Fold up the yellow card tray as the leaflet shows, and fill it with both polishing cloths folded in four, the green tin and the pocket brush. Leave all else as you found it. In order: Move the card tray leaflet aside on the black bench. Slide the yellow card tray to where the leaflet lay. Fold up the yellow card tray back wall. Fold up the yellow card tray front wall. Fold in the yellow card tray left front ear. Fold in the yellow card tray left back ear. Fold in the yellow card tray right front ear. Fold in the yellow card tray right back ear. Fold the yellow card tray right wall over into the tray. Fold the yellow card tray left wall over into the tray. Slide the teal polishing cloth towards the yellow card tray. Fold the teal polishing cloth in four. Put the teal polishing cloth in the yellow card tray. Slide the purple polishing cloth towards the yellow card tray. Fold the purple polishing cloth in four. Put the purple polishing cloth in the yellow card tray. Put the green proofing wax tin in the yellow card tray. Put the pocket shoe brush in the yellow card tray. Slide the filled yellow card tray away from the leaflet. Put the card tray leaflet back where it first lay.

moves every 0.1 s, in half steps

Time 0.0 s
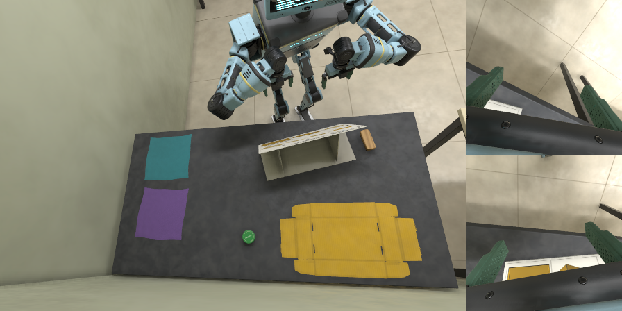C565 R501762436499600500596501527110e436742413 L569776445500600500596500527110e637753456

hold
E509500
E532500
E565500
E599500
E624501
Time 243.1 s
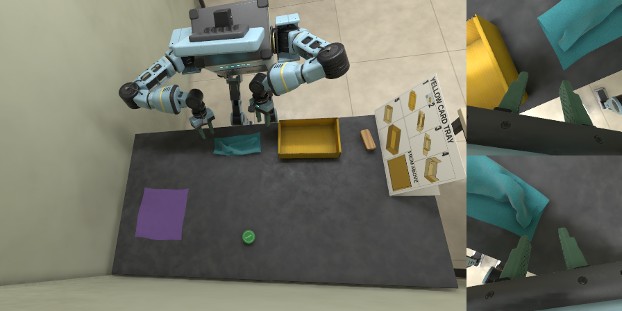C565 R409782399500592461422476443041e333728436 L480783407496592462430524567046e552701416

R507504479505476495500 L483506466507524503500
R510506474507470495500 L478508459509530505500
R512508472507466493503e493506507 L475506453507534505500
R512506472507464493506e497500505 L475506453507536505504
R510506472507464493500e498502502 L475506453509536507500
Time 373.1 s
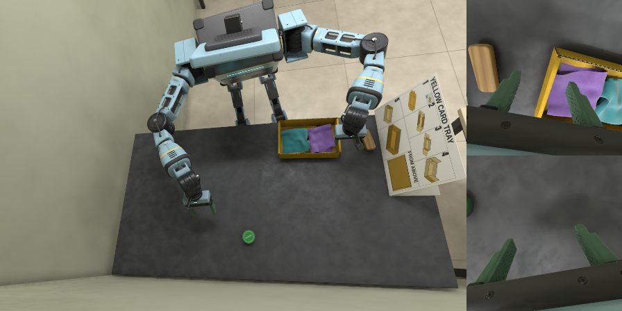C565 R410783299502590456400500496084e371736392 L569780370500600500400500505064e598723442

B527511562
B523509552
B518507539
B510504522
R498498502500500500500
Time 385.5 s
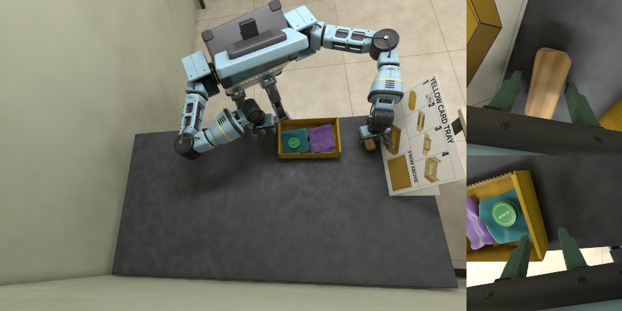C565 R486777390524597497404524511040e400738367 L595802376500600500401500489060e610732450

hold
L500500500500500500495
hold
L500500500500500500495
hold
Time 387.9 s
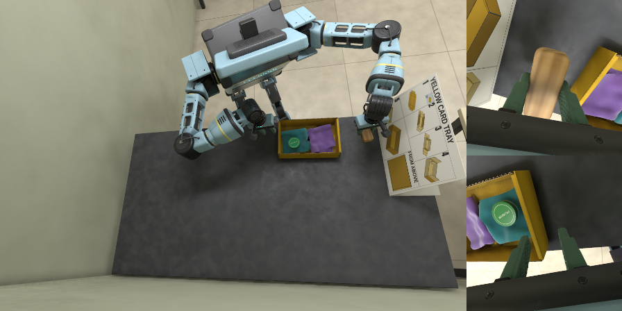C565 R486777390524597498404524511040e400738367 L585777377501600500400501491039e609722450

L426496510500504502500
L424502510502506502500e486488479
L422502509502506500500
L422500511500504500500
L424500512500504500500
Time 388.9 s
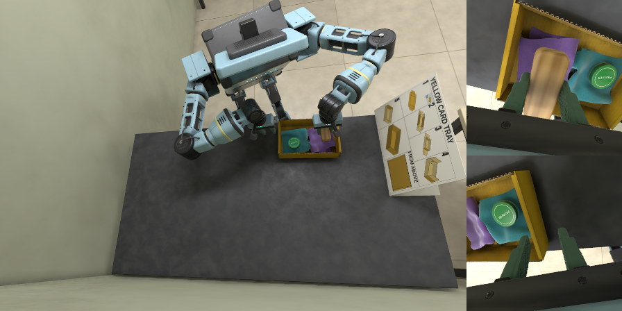C565 R486777390524597497404524511040e400738367 L544778384500600500400500500039e599718437

L441536507
L464554506
R500500500 L483566502
L496560501
L500546500500502500500
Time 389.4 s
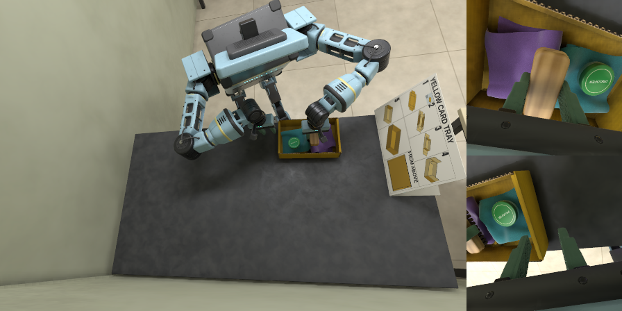C565 R486777390524597497404524511040e400738367 L535791385500600500400500501039e596723430

L500532498
L500526500
L502520500
L502514500
hold
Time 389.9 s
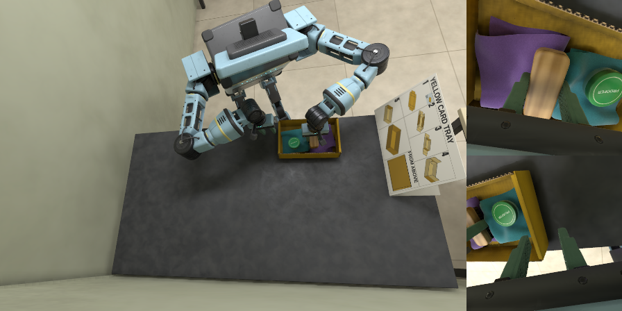C565 R486777390524597497404524510040e400738367 L535798385500600500400500502039e596727430

hold
hold
L500502500500500500514
L500502500500500500508
hold
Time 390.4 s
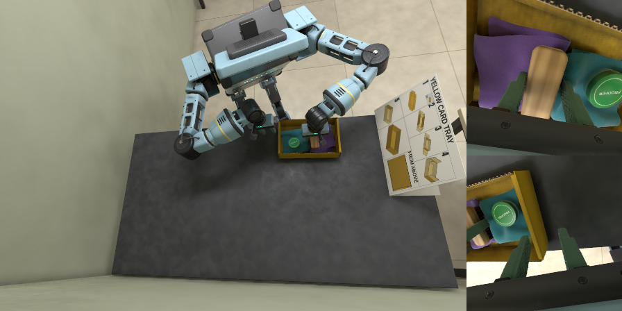C565 R486777390524597498404524511040e400738367 L535798385500600500400500502048e596727430

hold
L498500500500500500504
hold
L500496500e498490500
L502480500
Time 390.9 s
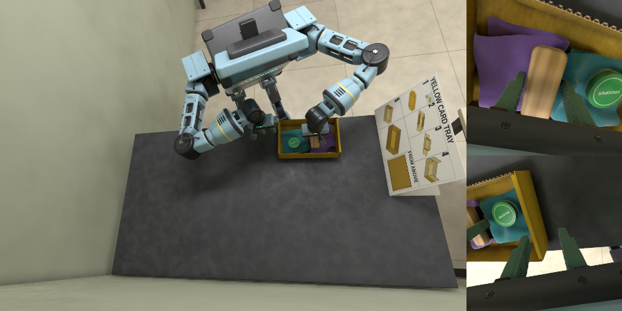C565 R486777390524597497404524511040e400738367 L535798385500600500400500502051e596727430

L500462500
L500440500
L502424500500498500503
L507418504498498502500
L513420507498498502495
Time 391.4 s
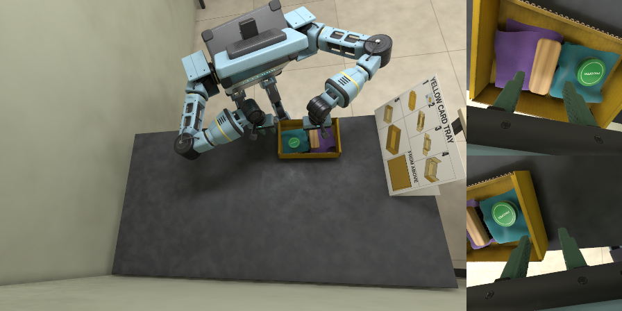C565 R486777390524597498404524511040e400738367 L536782385500600499400500501054e597719433

L522422511495496503500e518462537
L530426515492494507496
R506504499499500504500 L539430519492494508500
R513508499500500508503 L544434522490492508500
R519512496501500515500 L548440523490492508500
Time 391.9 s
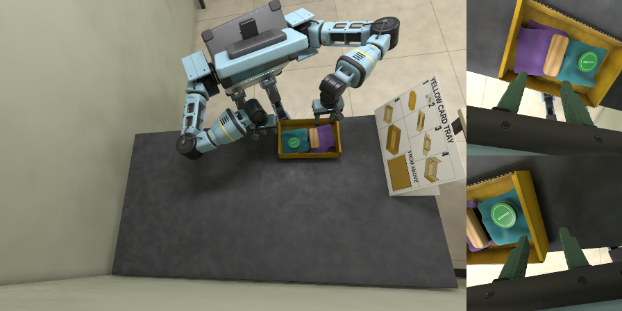C565 R487778389520598498403520511043e403738366 L546761390494599491400493495048e604712446

R526514495502500519494 L550440523490492510497
R528516496502500521500 L550440523488490510500
R528516496502500519500 L550440523488490510500
R523520497502500517500 L550440523488492508500
R519526496501500513500 L550442523488492508500e519502564
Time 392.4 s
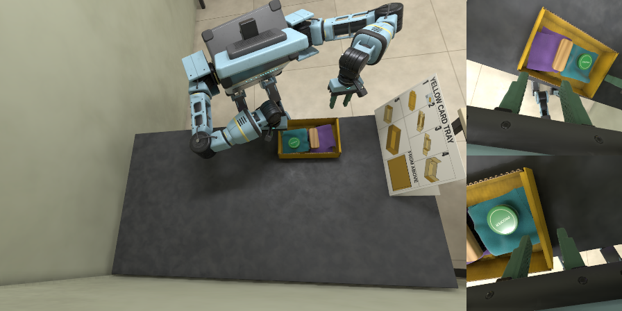C565 R494783388503600500401503511037e418737366 L559744396487597479402484489045e612713464

R513532497500500508500 L552444526488490510500e515506561
R504534499 L556448527490490510497e517522555
R502536500 L559452527490492510507
R502534500500500500500 L563460528490492508500
R500528500e500506500 L567466531488490508500
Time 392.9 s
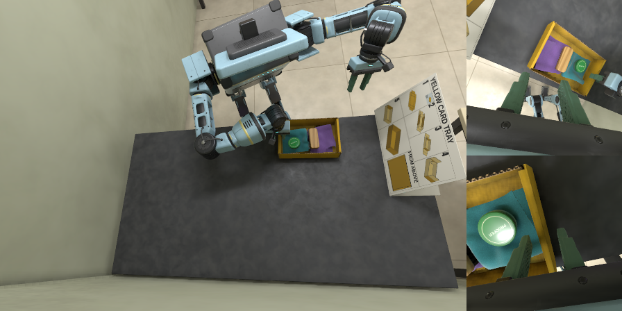C565 R495792388500600500401500511037e421742366 L575731403481592467405474483042e616718480

R500520500e498502500 L569472532488490508500
R500510500e498506502 L570478534488492508500
Re500504502 L570480534490492508497e501530549
L573484532490492508500e502534548
L573486532490492508500e498526547
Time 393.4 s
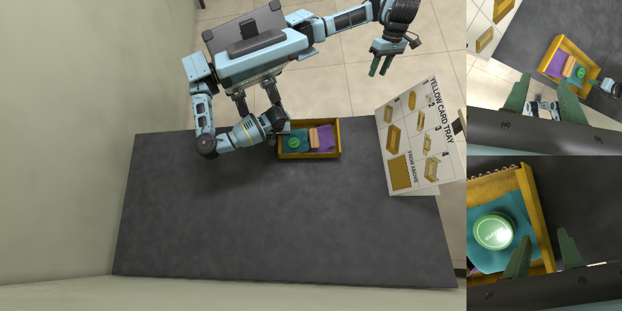C565 R495794388500600500401500511037e421742366 L594726412477587456409465479039e617726495

L572482534488492508500
L572482534488492508500
L573484532490492508500
L573482532490490508503
L573482532490490508500
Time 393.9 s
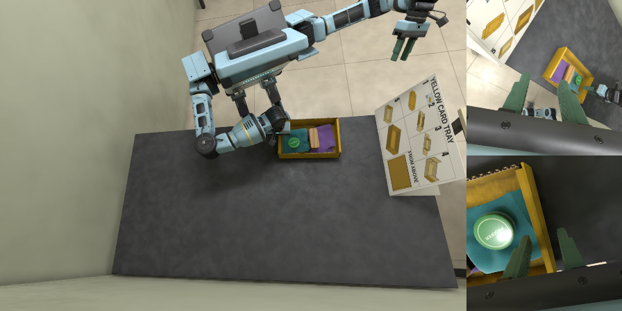C565 R495794388500600500401500511037e421742366 L614721421474580445414455475042e616730505

L571484532490492508497
L558486525490494506500
L541490519493494503500
L520496511498496502500
hold
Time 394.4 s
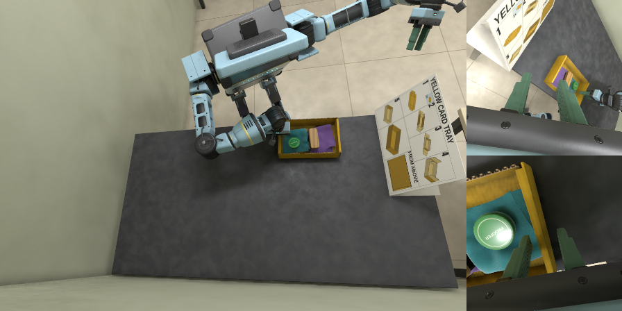C565 R495794388500600500401500511037e421742366 L625718427473575439417450474037e615732508

hold
hold
hold
R500500500500500500497
R502500500
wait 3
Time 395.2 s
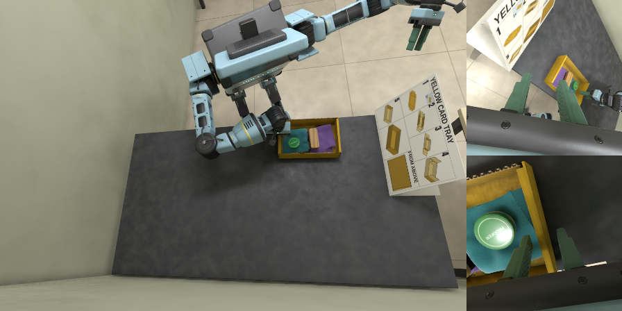C565 R496794388500600500401500511034e421742366 L625718426473575440417450474037e615732508

R500500500500500500497
hold
R500500500500500500497
hold
R500500500500500500497
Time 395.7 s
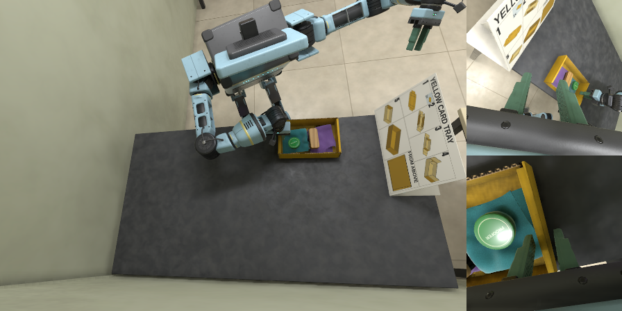C565 R496794388500600500401500511028e421742366 L625718426473575440417450474037e615732508

hold
R500500500500500500497
hold
R500500500500500500497
hold
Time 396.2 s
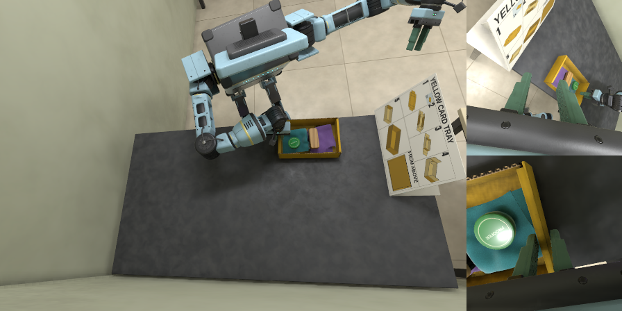C565 R496794388500600500401500511019e421742366 L625718426473575440417450474037e615732508

R500500500500500500497
hold
R500500500500500500497
hold
R500500500500500500497
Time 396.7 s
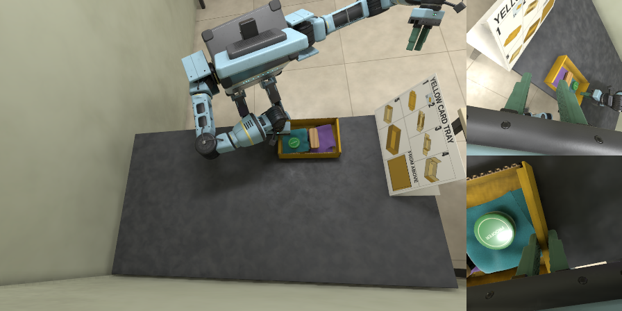C565 R496794388500600500401500511013e421742366 L625718426473575440417450474037e615732508

hold
R500500500500500500497
hold
hold
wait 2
R494500499
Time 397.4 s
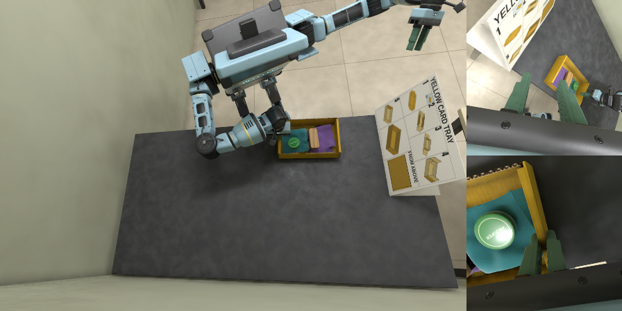C565 R496794388500600500401500511009e421742366 L625718426473575440417450474037e615732508

R486500497
R476500497
R468500495
R461500493
R452500494
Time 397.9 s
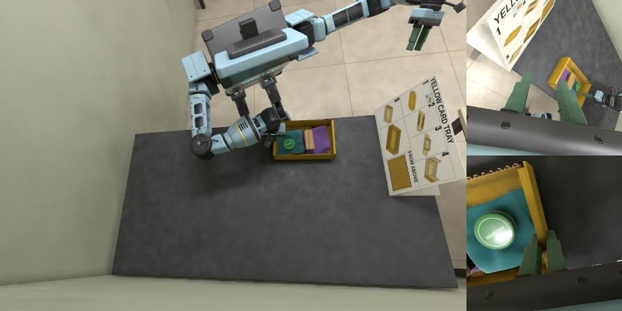C565 R489794387500600500401500511009e414742366 L625718426473575440417450474037e615732508

R444500492
R439500491
R435500490
R435500490
R437500490
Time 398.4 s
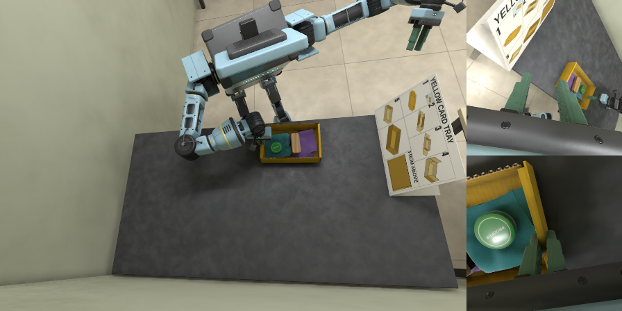C565 R472794384500600500401500511009e397743368 L625718426473575440417450474037e615732508

R437500490e428492519
R437500490
R437500490
R437500490
R437500490
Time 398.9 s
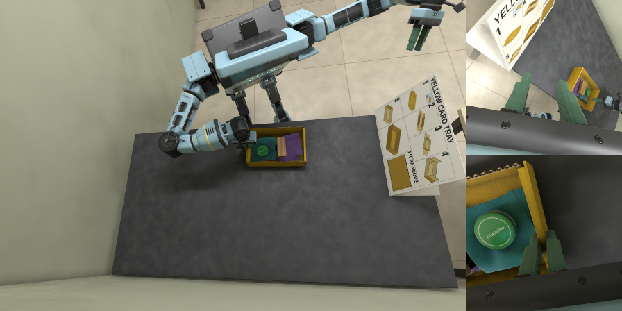C565 R455794382500600500401500511009e378742374 L625718426473575440417450474037e615732508

R437500490
R437500490
R437500490
R437500490
R437500490
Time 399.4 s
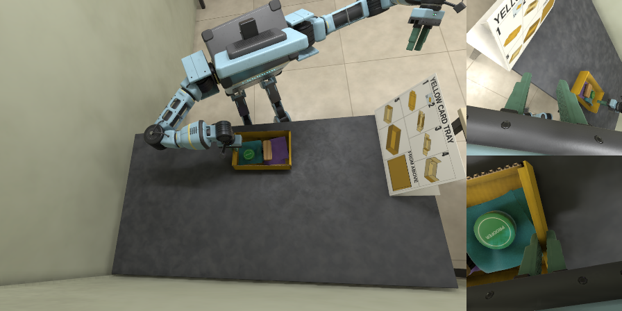C565 R438794379500600500401500511009e361741385 L625718426473575440417450474037e615732508

R437500490498500500500
R437500490
R437500488
R437500488
R437498490
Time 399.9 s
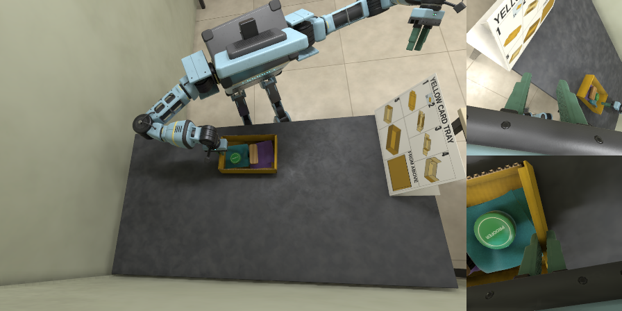C565 R421794377500600500401500511009e347739400 L625718426473575440417450474037e615732508

R437498490
R439500491
R439500491
R437498490
R437498488
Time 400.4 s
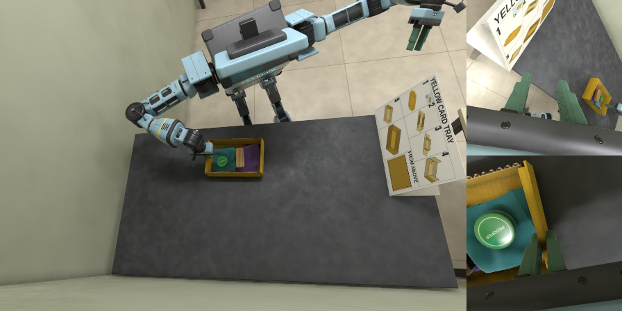C565 R403794374500600500401500511009e338737416 L625718426473575440417450474037e615732508

R437498488
R441500491
R448500493e487498538
R457498492e489500530
R467498493e491502523
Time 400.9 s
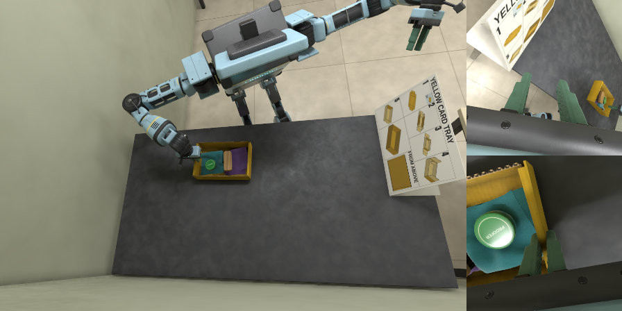C565 R390794372500600501401500510009e334735427 L625718426473575440417450474037e616732508

R475498494
R482500498
hold
hold
R500498498498500502500
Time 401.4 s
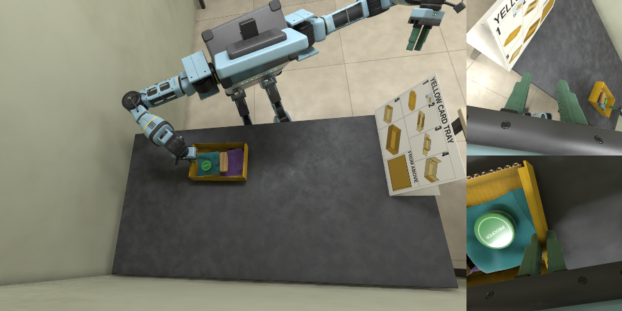C565 R384794371500600501401500511009e333735429 L625718426473575440417450474037e615732508

hold
R500500500
R500500500500500500511
hold
hold
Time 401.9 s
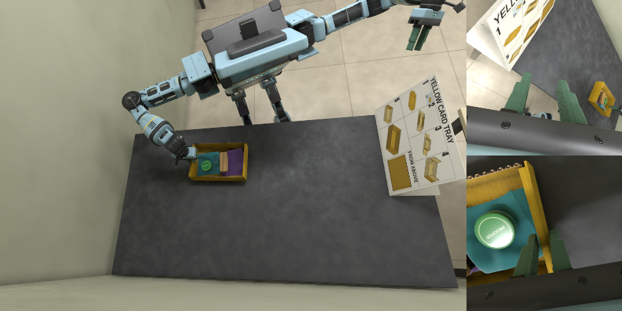C565 R384794371500600500401500510020e333735429 L625718426473575440417450474037e615732508

hold
R500500500500500500510
hold
R500498500
R500490500
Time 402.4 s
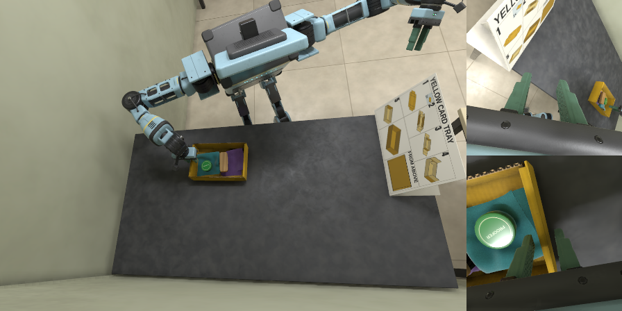C565 R384793371500600500401500510030e333735429 L625718426473575440417450474037e615732508

R500478500
R500464502
R500452502500500500505
R500448502
R497448503500500500503
